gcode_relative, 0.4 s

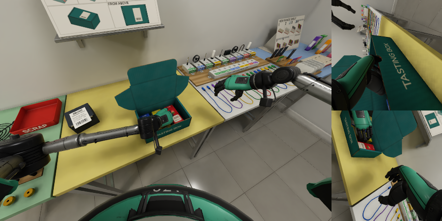R 499 -286 1013, 30 -8 -95, 48 87 8, 60, tips 15 10 124, 21 85 126, 4 84 125, -13 84 122, -27 87 109. L 444 20 890, 56 26 -78, -42 91 1, 52, tips 15 -11 125, 21 -78 125, 4 -78 125, -13 -71 121, -28 -74 109. Base. Head 0 48. Camera 96 0 1393, 64 0 -77, 0 -100 0

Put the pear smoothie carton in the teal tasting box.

T1 G91 G1 X0.0 Y0.0 Z0.0 A0.0 B0.0 C0.0 S60.0
T2 G91 G1 X-0.2 Y1.0 Z-9.4 A0.0 B0.0 C0.0 S36.7
